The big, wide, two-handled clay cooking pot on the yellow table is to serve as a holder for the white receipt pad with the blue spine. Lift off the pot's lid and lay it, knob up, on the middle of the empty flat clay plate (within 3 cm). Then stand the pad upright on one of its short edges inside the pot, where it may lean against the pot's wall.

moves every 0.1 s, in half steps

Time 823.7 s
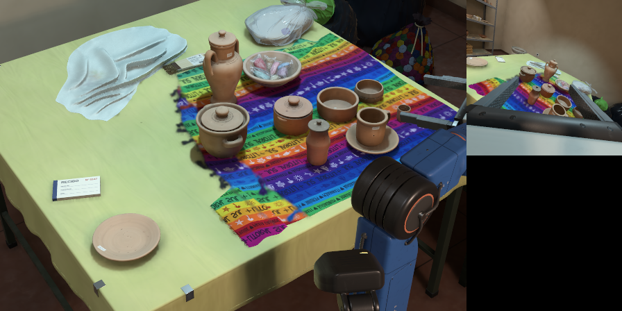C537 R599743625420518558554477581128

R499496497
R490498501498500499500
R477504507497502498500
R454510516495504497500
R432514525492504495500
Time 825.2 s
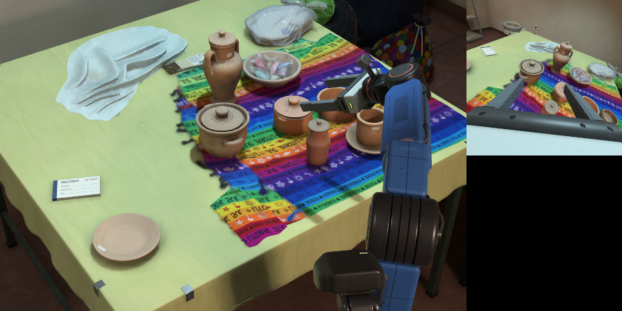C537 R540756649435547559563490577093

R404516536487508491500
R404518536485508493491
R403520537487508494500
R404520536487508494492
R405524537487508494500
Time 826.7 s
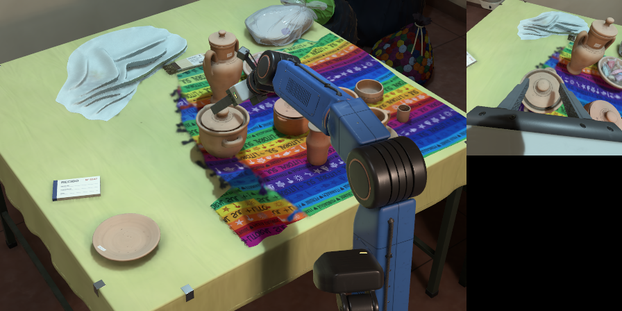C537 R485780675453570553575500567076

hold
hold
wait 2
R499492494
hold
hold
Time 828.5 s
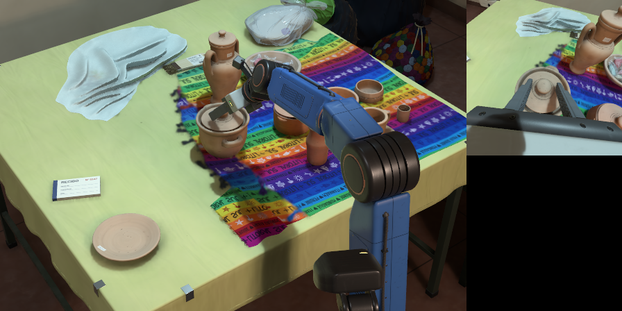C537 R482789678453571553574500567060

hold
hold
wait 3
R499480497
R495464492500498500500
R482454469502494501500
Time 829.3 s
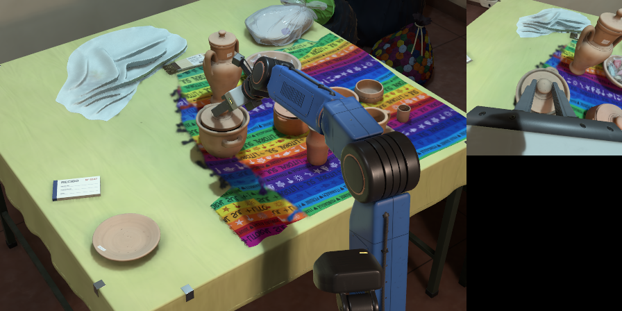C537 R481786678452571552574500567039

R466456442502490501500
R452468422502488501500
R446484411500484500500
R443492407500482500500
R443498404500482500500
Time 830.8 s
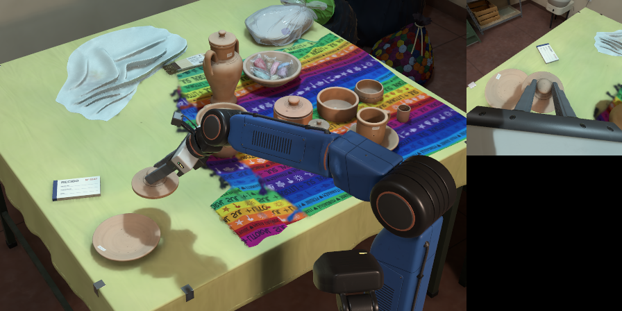C537 R439788610435570528539499592039

R446532411498482499500
R447534412499482502500
R453540420499482502500
R464542434500486500500
R476540456500492500500
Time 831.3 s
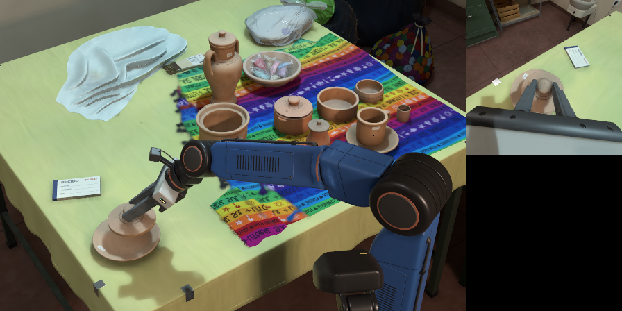C537 R425800586431571517523499597039

R488530478
R496514491
R499500497
hold
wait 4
R502496501
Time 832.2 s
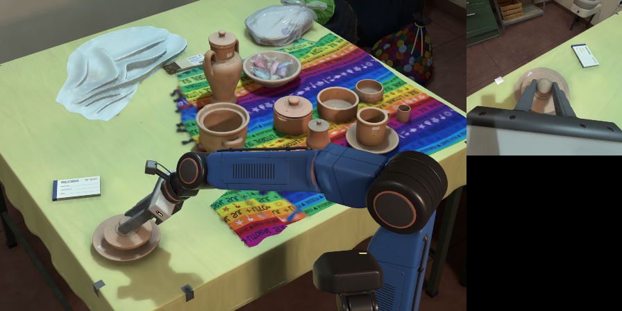C537 R423805583431571516521499598039

hold
hold
hold
R497502498
R491510499
R491514499
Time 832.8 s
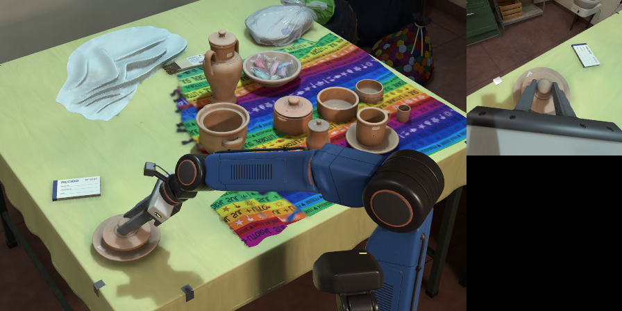C537 R422807584431571516521499598039

R496514500
R498512499
R498510499
R501504498
hold
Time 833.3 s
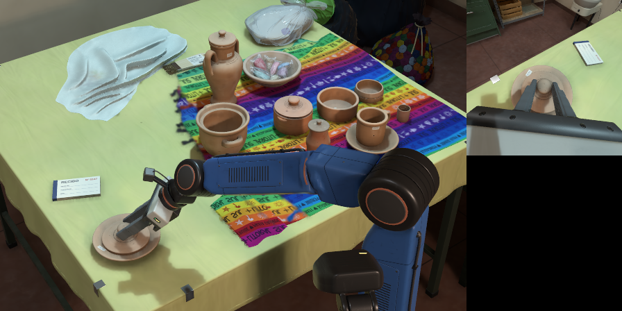C537 R421811584431570516521500598039

hold
hold
R499498497500500500531
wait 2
R501496498500498500500
R501496498
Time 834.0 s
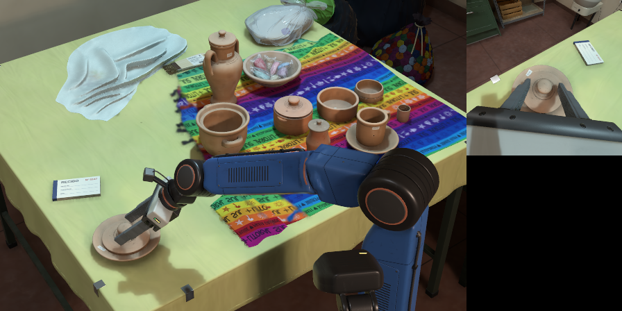C537 R421811584431571515521500598070

hold
hold
hold
R506480499
R511462502500500500504
R505448522500496500500
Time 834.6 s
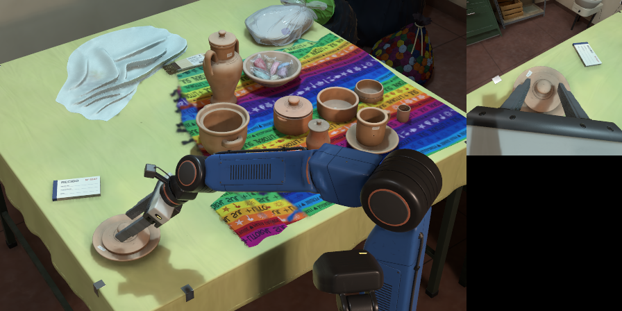C537 R422808584431570515521500598070

R493446548500492500512
R477458573498488499500
R465474589499484497508
R459492595501482498500
R454502594500484500509
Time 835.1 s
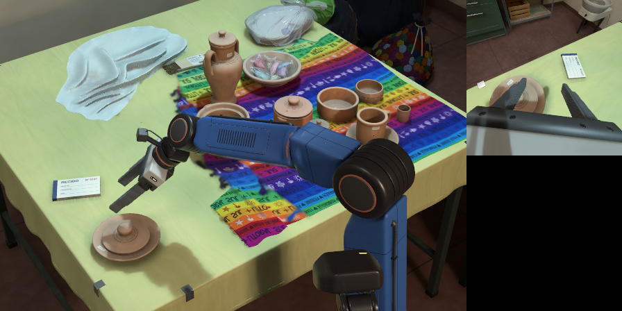C537 R416798604431572506508500600090

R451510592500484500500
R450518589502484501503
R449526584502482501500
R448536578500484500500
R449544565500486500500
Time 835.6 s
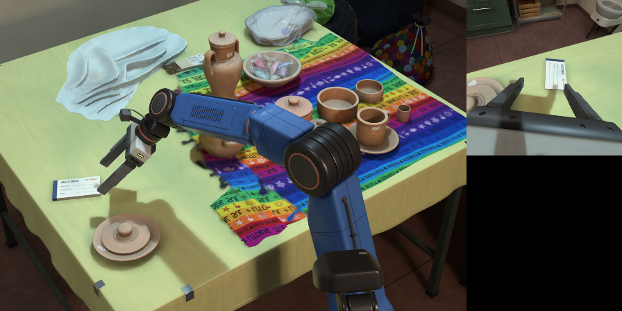C537 R402805629431572494492501600102

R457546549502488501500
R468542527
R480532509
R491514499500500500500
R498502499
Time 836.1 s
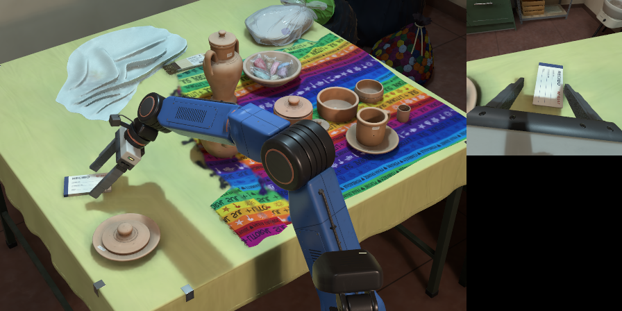C537 R394816636432572490486500599102

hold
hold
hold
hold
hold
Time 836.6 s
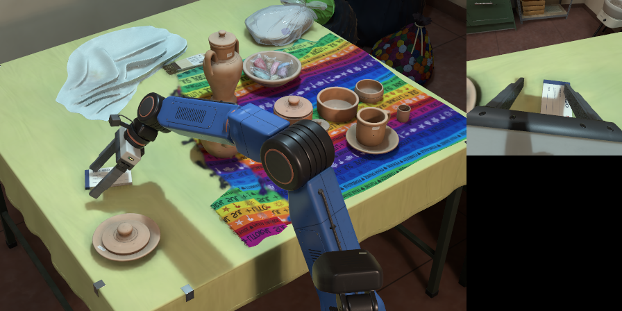C537 R394816636432572490486500599102

hold
R508486503
R518478509
R535478520
R552486531502498501500
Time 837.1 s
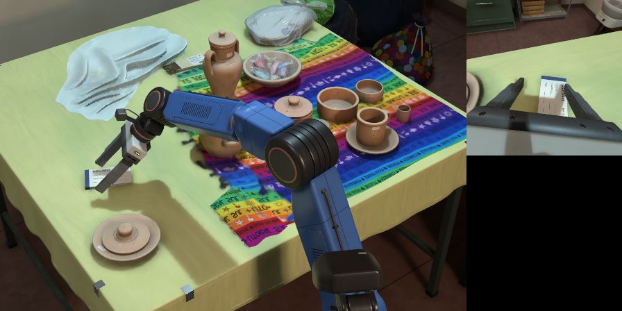C537 R400813639432572490486500599102

R559496538
R555504533
R538512522
R523514512
R510510504
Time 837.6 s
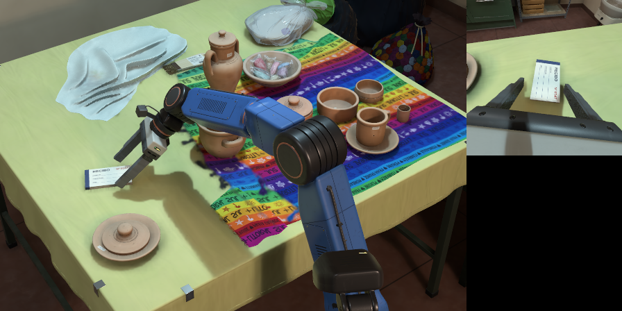C537 R410816646431572490485500599102

hold
hold
R500496500
hold
R508492503500498500500
R515490507
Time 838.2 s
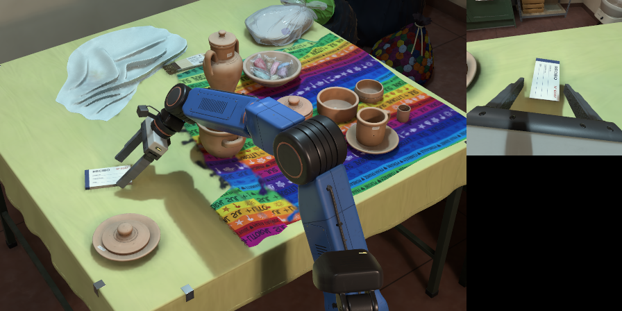C537 R411816647431572490485500599102

R516494508500498500500
R515498507
hold
R503498499
hold
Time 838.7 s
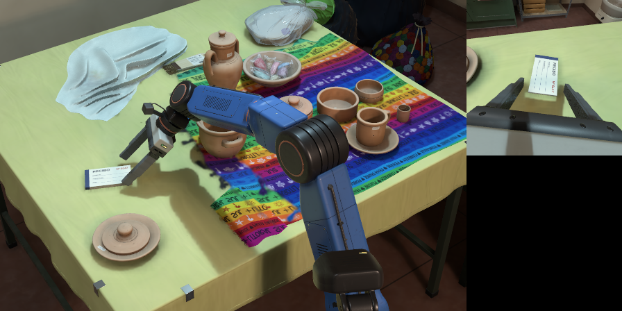C537 R414816648431572489484500599102

hold
R501502498500500500497
R501506498
R501510498
R499508497
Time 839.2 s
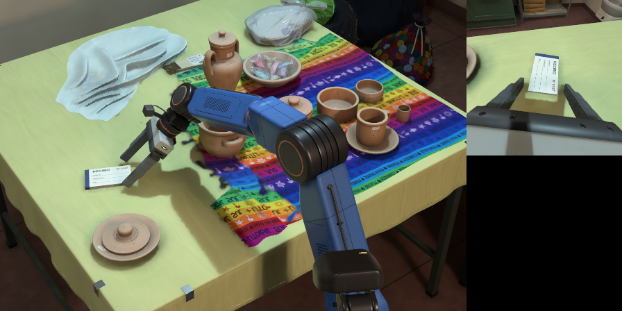C537 R414818648431572489484500599102

R499504497
R501498498499500497493
hold
R498496499500500500479
hold
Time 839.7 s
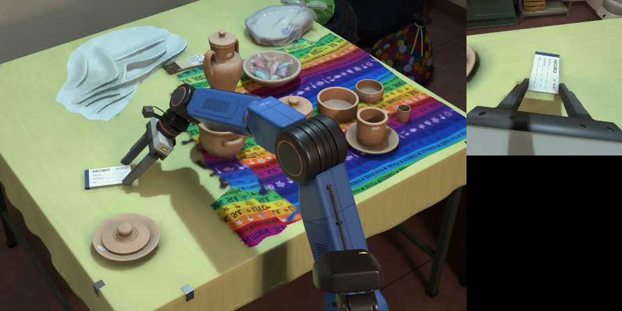C537 R414819648432572489484500599075

hold
hold
R501496498500500500495
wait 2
R499480497502500501504
R501460498504498500500
R502444501514494500500
R502438504525492502500
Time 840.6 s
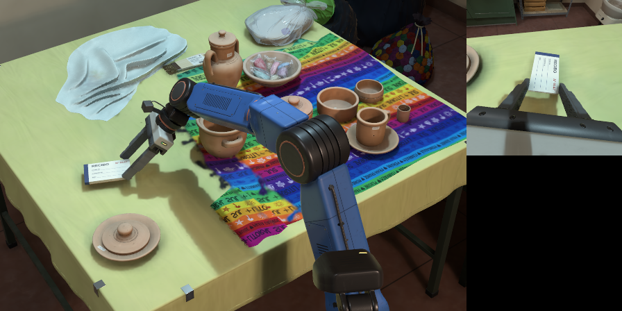C537 R415814649432573490483498598074

R507438504532490502500
R510440506536488499500
R511440509535486497500
R515440510534486495500
R519442512535486494500
